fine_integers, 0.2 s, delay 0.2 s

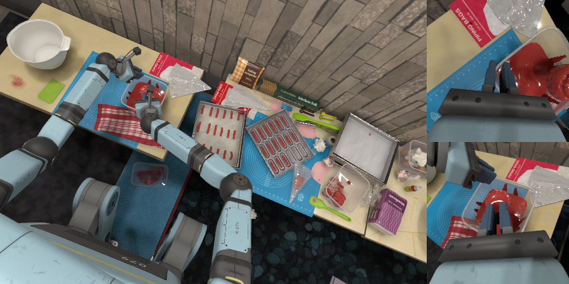R 647 185 146, 72 48 -50, 55 -84 -1, 10. L 751 280 100, 43 -44 -79, -72 -70 0, 11. Camera 244 -108 1164, 31 -3 -95, 36 -92 15
64726,18516,14620,-23866,-7004,-13776,1005,75132,28037,10009,25324,-10747,8756,1147

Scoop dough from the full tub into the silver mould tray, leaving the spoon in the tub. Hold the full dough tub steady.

65009,11748,14272,-24078,-6669,-13893,789,75132,28018,9814,25348,-10736,8737,987
